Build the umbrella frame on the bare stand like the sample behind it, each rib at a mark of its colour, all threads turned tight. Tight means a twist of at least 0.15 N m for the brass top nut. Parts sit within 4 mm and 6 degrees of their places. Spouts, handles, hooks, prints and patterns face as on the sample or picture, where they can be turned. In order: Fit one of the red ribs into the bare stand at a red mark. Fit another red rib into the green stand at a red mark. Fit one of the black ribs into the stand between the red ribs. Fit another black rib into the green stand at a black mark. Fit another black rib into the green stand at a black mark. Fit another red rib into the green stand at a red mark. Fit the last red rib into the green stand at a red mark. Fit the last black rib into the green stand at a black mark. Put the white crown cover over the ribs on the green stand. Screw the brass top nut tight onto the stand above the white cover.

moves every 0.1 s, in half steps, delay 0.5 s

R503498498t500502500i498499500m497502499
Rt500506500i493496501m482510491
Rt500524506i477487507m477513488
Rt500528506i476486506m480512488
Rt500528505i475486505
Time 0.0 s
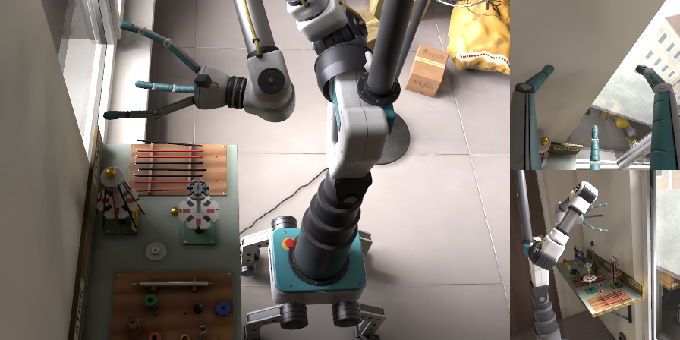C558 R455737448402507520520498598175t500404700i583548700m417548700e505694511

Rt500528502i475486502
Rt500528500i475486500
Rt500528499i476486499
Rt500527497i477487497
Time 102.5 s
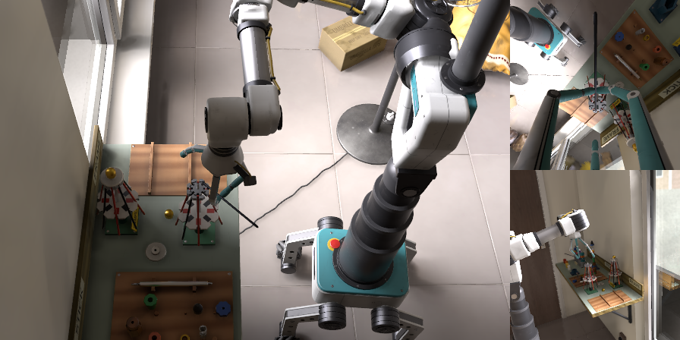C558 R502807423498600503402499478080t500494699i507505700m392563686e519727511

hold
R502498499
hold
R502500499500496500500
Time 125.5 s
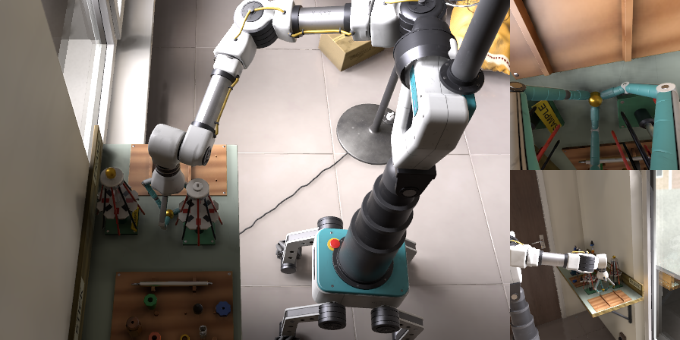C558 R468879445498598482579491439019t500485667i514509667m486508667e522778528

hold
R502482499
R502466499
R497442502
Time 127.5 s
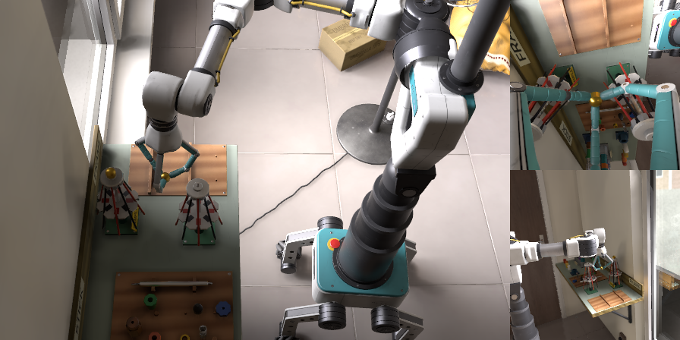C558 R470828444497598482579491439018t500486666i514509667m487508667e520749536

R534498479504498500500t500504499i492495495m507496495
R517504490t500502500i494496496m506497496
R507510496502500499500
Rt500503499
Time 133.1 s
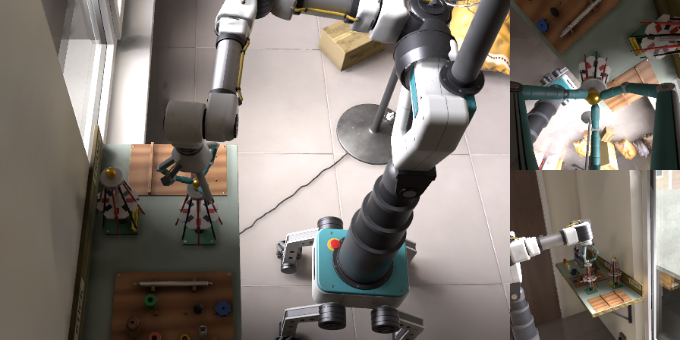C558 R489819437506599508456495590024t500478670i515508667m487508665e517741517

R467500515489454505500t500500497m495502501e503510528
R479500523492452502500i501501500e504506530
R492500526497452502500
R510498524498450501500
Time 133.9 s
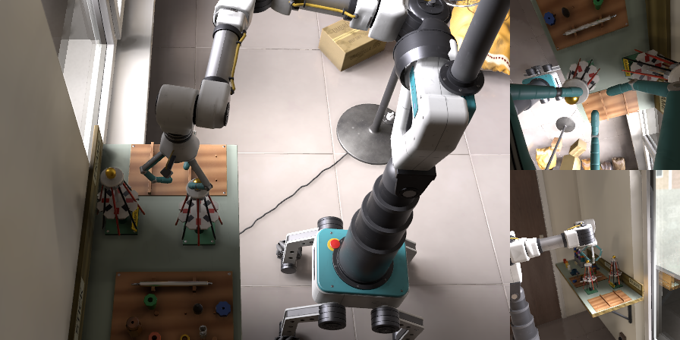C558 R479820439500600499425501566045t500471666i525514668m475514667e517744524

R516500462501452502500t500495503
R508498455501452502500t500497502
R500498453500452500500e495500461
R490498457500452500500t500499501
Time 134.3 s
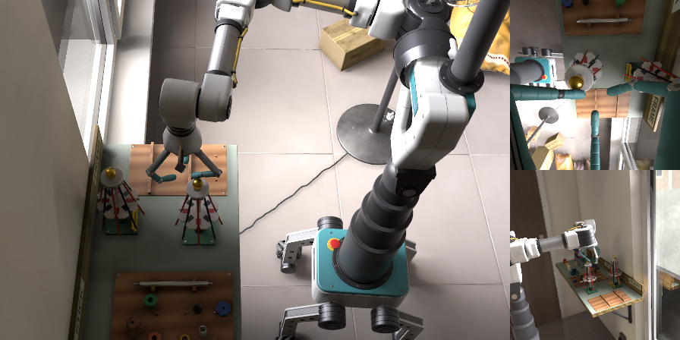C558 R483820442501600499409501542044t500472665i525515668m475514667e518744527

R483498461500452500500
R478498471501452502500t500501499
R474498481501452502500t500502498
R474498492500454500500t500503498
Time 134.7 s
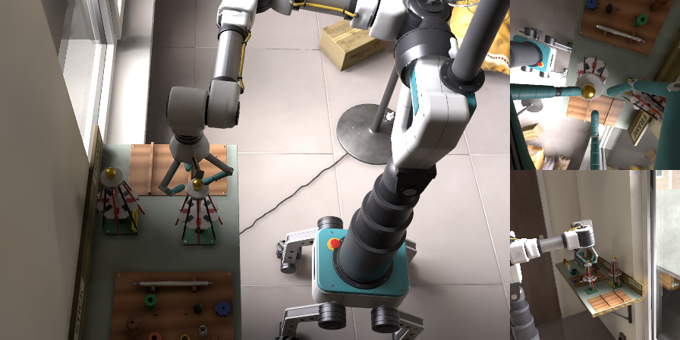C558 R485820436501600499401501514047t500468669i525515668m475514667e517745522

R475498506500454500500t500503498
R485500518500452500500t500503499
R496498531500452500500
R510498536497450499500e502500534
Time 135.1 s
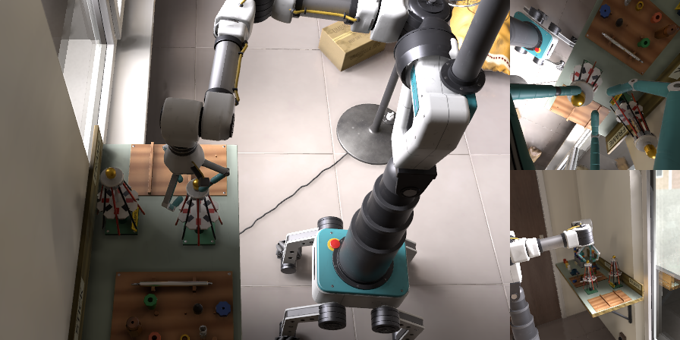C558 R482820430501600500401501486047t500468669i525515668m475514667e516745515

R529498524497450499500t500495502
R540500511498450501500t500492503
R545500496500452500500t500492503
R542500481500452500500t500493503
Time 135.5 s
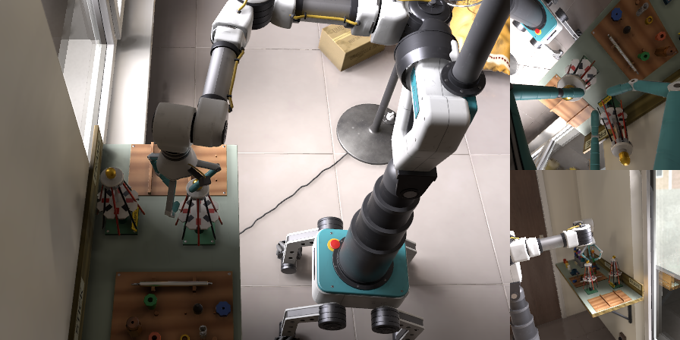C558 R478821430501600501408501460042t500475665i525515668m475514667e516746515

R539500471500452500500t500496502
R530498465500452500500
R524498462500454500500t500500499
R514498461500454500500t500501499
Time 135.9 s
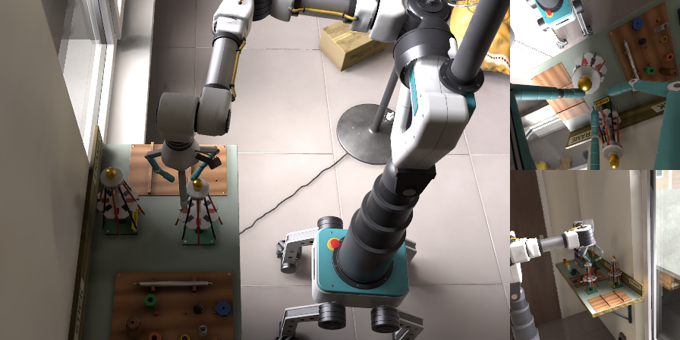C558 R483820434501600500423501436045t500471667i525515668m475514667e517746519

R503498463501454502500t500502498e498500466
R489498471501452502500t500502498e499496472
R481498481501452502500t500503498
R477498497500452500500
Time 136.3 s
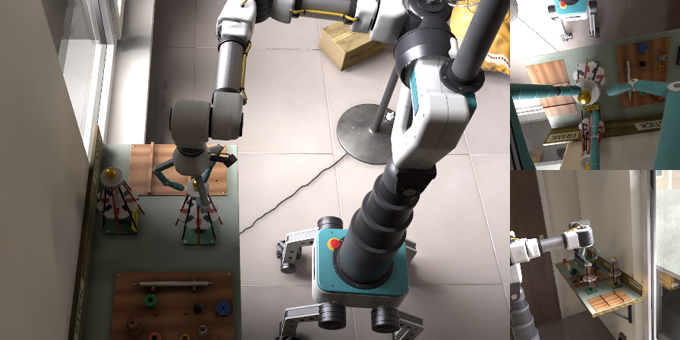C558 R488821429501600500444501417048t500467670i525515668m475514667e516747516

R472496515500452500500t500502499
R485496528499452498500
R502498534500452500500t500496502
R516500534500452500500
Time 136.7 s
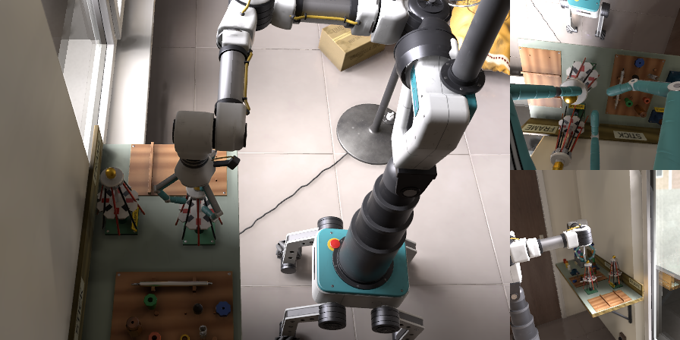C558 R489821423501600500469501405046t500469668i525515668m475514667e516747511

R529500532500454500500t500493503
R539502525500454500500t500492503
R549502519500454500500t500492504e503498531
R549502507498454501500t500496502
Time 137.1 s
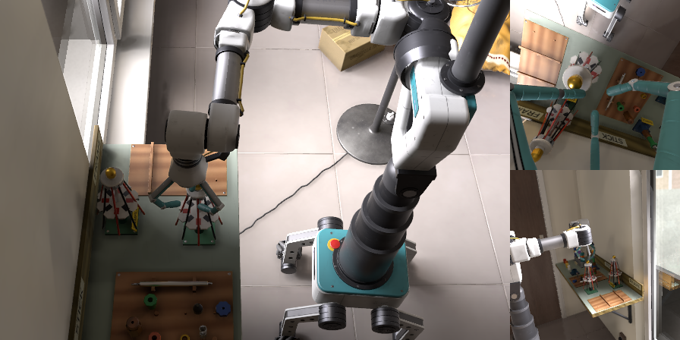C558 R485821426501600501497501400042t500476665i525515668m475514667e516747512

R545502496500454500500
R536500485500454500500t500500499
R530500477500452500500
R520500471500452500500t500501499
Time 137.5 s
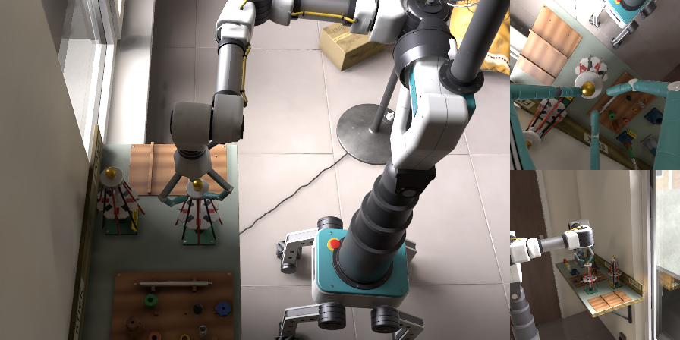C558 R489820431500600501525501403047t500468669i525515668m475514667e516747518

R508498467500452500500t500503498
R491498470500452500500t500503497
R475498475500450500500t500504497
R464498480500448500500t500505497
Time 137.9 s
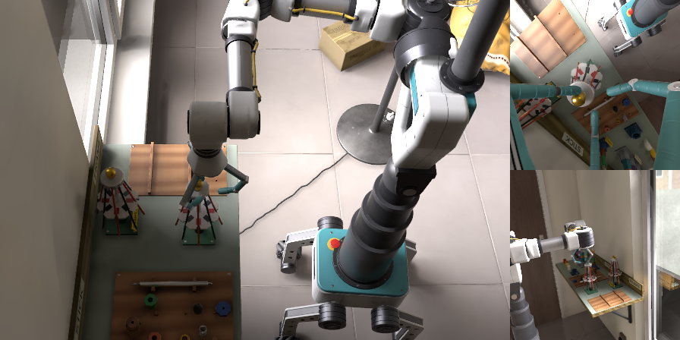C558 R496821430500600501550501413048t500466670i525515668m475514667e517747519

R457496484500444500500t500504498
R456494489502442499500t500502499e502490511
R461492494502440499500e501490513
R469492496504440500500t500495502
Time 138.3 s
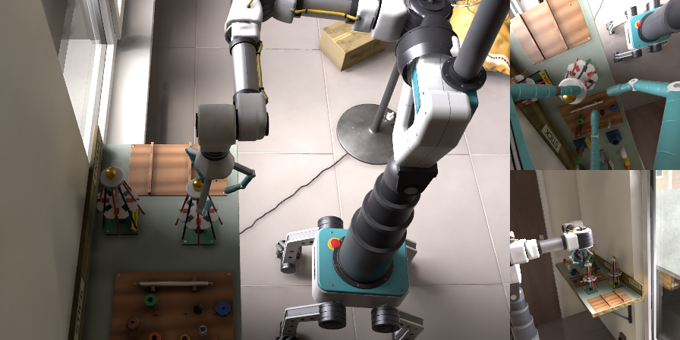C558 R499821430500600500570500428047t500468668i525515668m475514667e517749517

R480490498504442500500t500491503
R491490501503442498500t500488504
R511492503505444497500t500492503
R533496515507446496500
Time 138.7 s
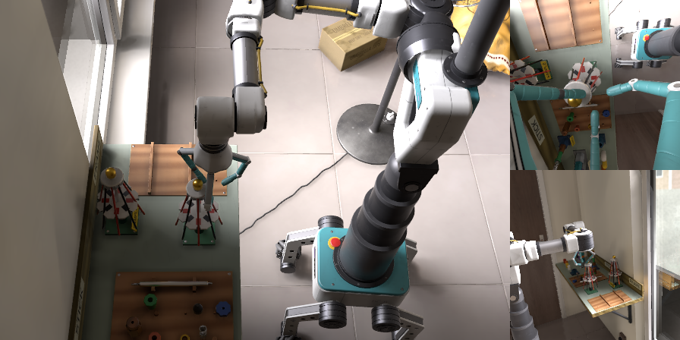C558 R497822435499600499586501449040t500479664i525515668m475514667e517749520

R543496516503448498500
R542500507502450499500t500503497
R539500490502450499500t500505495
R525500475500450500500t500505495
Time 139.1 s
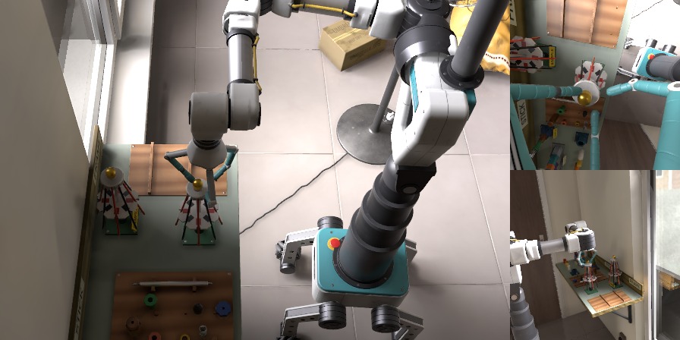C558 R493821435498600499598501478048t500467669i525515668m475514667e517749523

R506496464500448500500t500503497
R491494459500446500500t500502498e496496479
R475494466504446502500t500496501e497488480
R464500491503450501500t500493503e500496500
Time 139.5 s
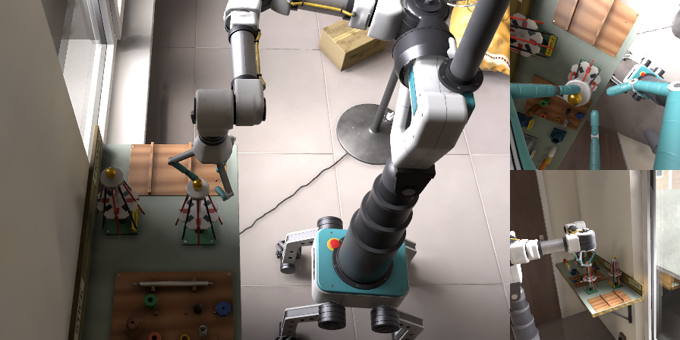C558 R499821439499600500600501506047t500468669i525515668m475514667e518749528

R465500512502452499500t500497502
R474498523500460500500t500499502
R482496520500468500500
R484498508
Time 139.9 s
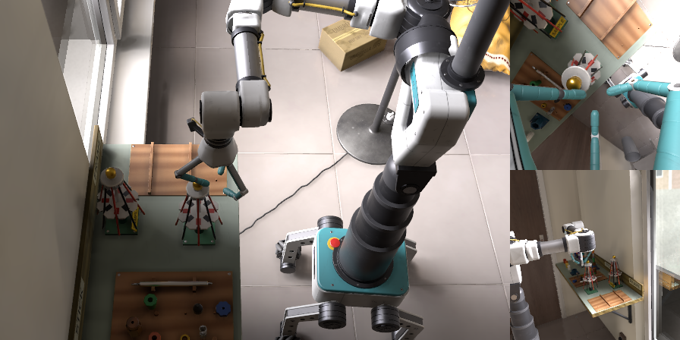C558 R498821434499600499594501534044t500473665i525515668m475514667e517749523

R483500499501492502500
R484500489
R485498483t500501500
R490498487
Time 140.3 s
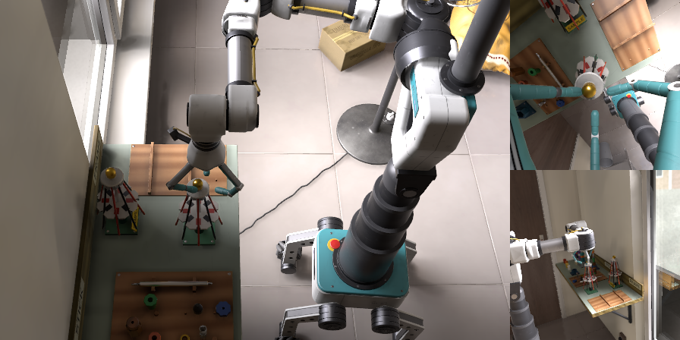C558 R493821436500600500582500557046t500469668i525515668m475514667e517749525

R495498491
hold
hold
hold
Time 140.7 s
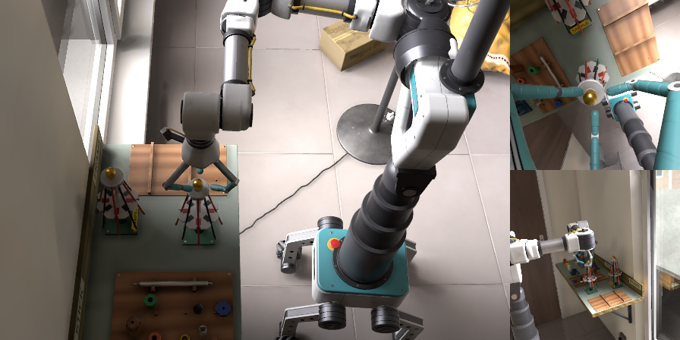C558 R490821436499600500580501560045t500471667i525515668m475514667e517749524

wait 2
Rt500505500i496498500m504498500
hold
Rt500505500i496498500m504498500
Rt500505500i496497500m504498500
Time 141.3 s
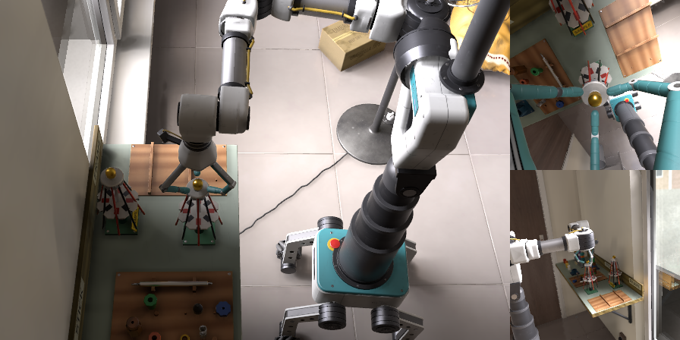C558 R489821435499600500580501560045t500471668i525515668m475514667e517749522

Rt500505500i496497500m504498500
Rt500505500i496497500m504498500
Rt500505500i496498500m504497500
Rt500505500i496498500m504497500
Rt500505500i496498500m504497500
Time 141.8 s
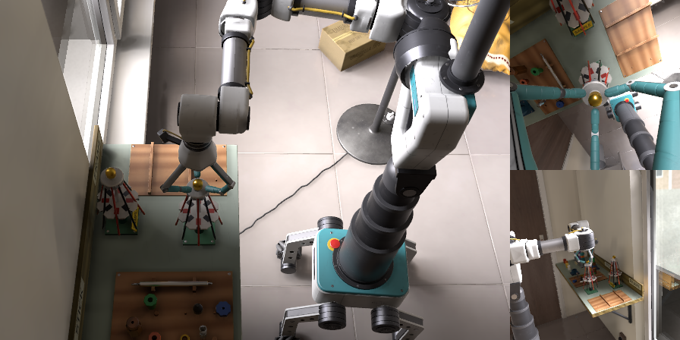C558 R489821435499600500580501560034t500477667i521512667m479512667e517749522

Rt500499500i499500500m504498501
Rt500503498i497498498m503499499
Rt500509494i490494494m509495494
R502500499t500515491i484491490m514492490
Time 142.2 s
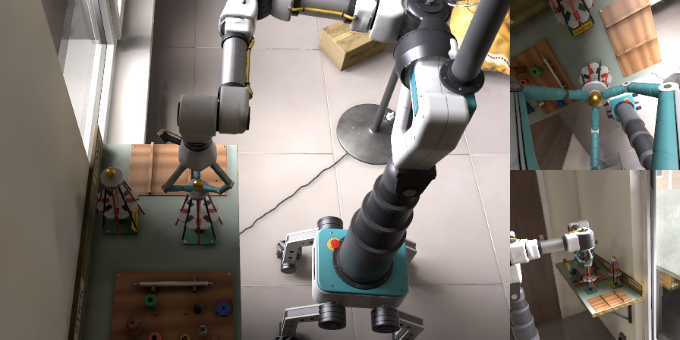C558 R489821435499600500580501560022t500483668i516509667m485509667e517749522

Rt500515491i483491490m515491490
hold
hold
R502498499500508500500
R502498499500520500500
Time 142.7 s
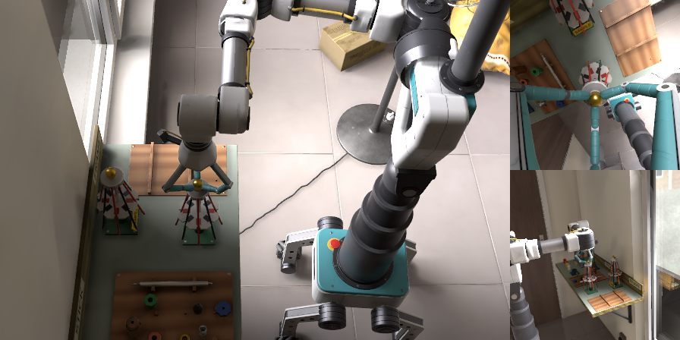C558 R489821435499600500580501560018t500485667i515508667m487508667e517749522

R502498499500538500500
R502498499498554501500
R502498499498564501500e500494500
R502498499500570500500
R503498498500572500500
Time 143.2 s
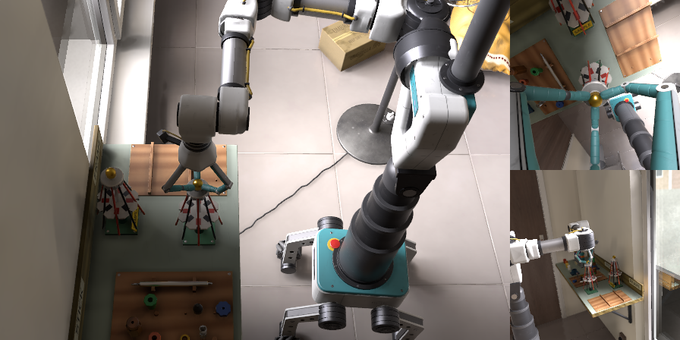C558 R489821435499600500581500558018t500485666i515508667m487508666e517749522

R503498498500572500500
R504498500500572500500t500513493m514488490
R504498500500572500500
R504498500501564502500i481495490m513486490
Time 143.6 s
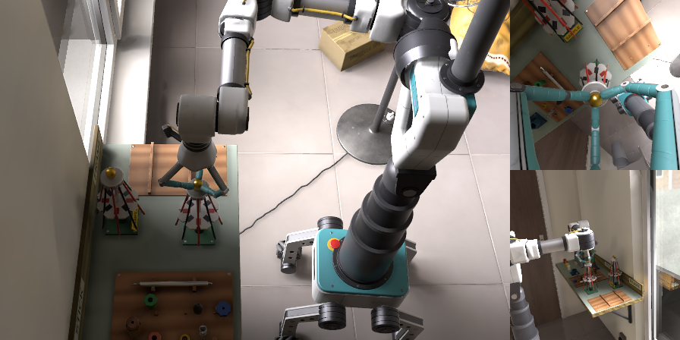C558 R489821435499600500595500531018t500485666i515508667m487509667e517749522

R503498498501550502500
R503498498499536503500
R503498498498528501500i481497490m512485490
R503498498500526500500
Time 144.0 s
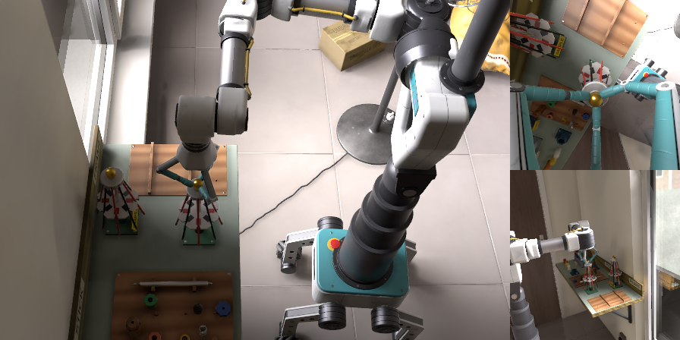C558 R489821435500600501599500489018t500485666i516505667m488510666e517749522

R503498498500524500500i480498491m511483490
R503498498501524502500
R503498498500498500500i479499490m511482489
hold
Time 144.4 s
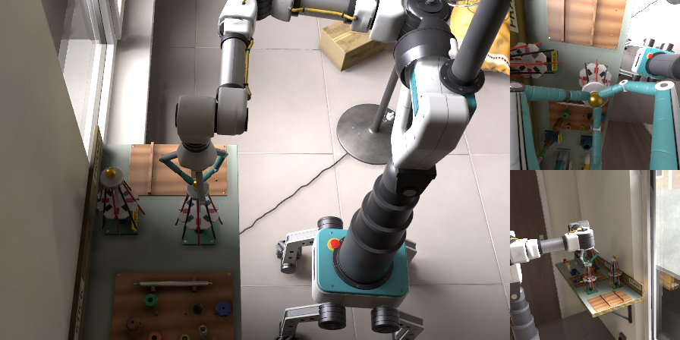C558 R489821435500600501592501461018t500485666i516504667m489511666e517749522

hold
hold
hold
Rt500511494i483498492m511485491
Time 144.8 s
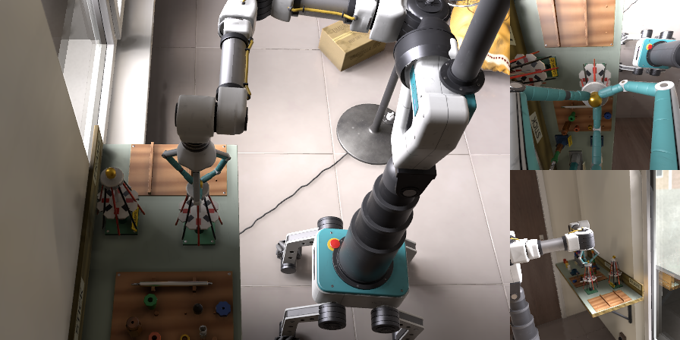C558 R489821435500600501586500450018t500485666i516504667m489511666e517749522

Rt500505498i493499497m504493497
Rt500499500i500500501m500500501
Rt500499500i501500500m499501500
Rt500498500i502501500m498501500
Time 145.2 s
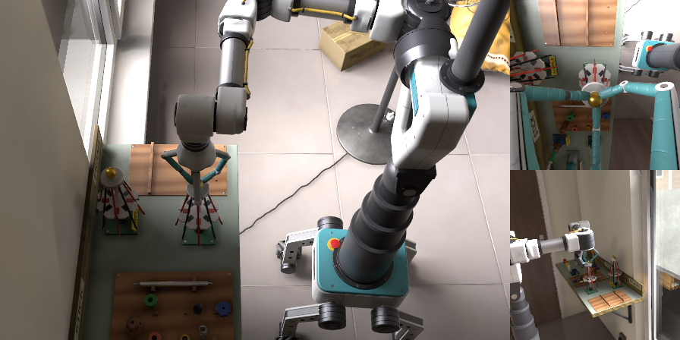C558 R489821435501600500589500455018t500484667i515506667m488510667e517749522

Rt500498499i502502499m498501499
Rt500496500i503503500m496502500
Rt500492500i505505500m493503500
Rt500494501m493502501
Ri503503501m495500501
hold
R501484497i500501500
R502466499i500501500
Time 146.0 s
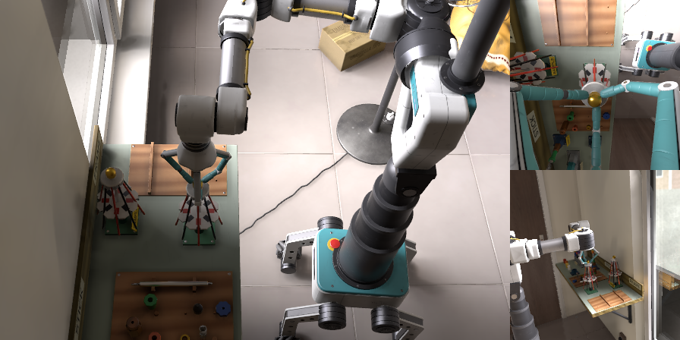C558 R489821435500600501589500454027t500480667i518508667m484512667e517749522

R508442498
R518428498
R538420500
R559420501e507452515
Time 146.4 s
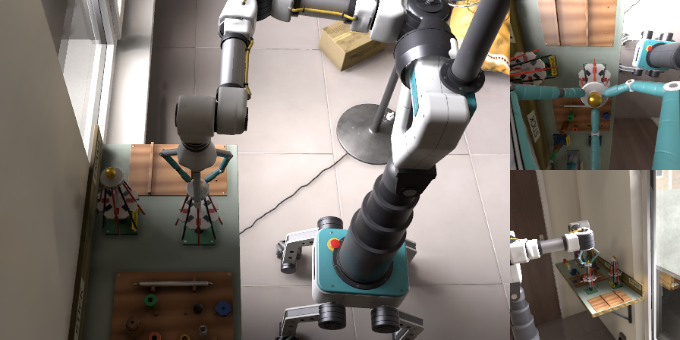C558 R489821435500600501589500454037t500475667i522512668m478513668e517749522

R567432501
R557446500
R538468500
hold
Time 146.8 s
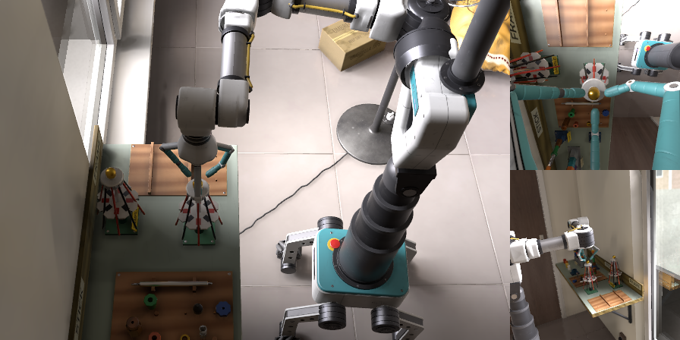C558 R490812435500600500589500454037t500475667i522513667m478513668e517744522

hold
hold
hold
hold
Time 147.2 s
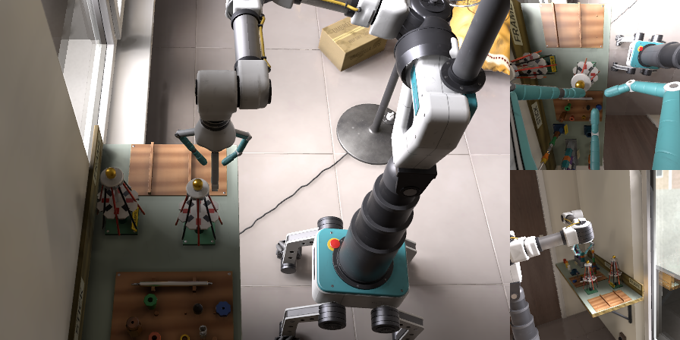C558 R500801435500600500589501454037t500475667i522513667m478513668e518737524

hold
hold
hold
hold
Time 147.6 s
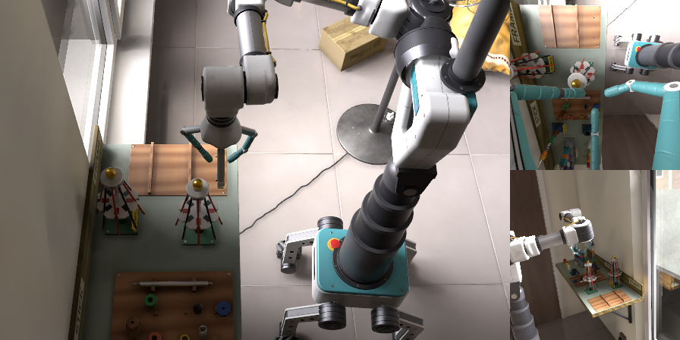C558 R501800435500600501589500454037t500475667i522513667m478513668e518737524

hold
hold
hold
hold
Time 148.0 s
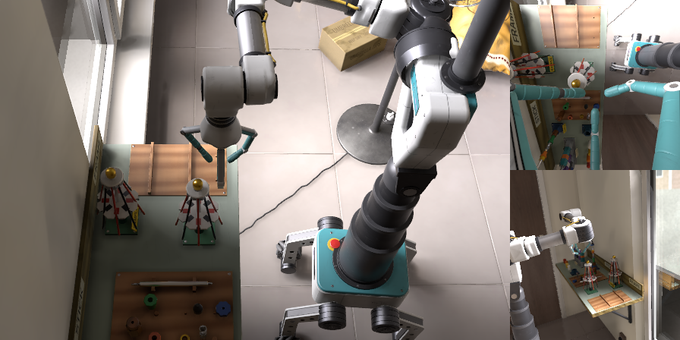C558 R501800435500600501589500454037t500475667i522513667m478513668e518737524

hold
hold
hold
hold
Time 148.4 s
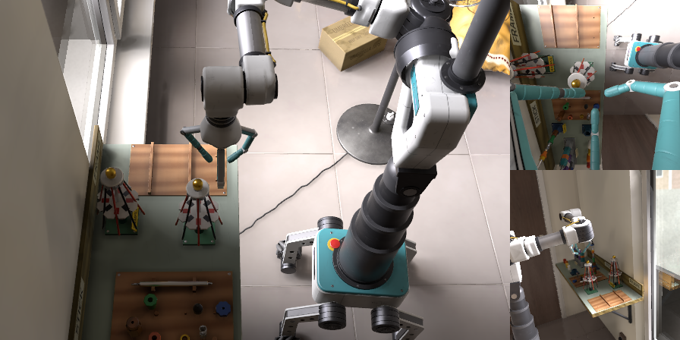C558 R501800435500600501589500454037t500475667i522513667m478513668e518737524

done
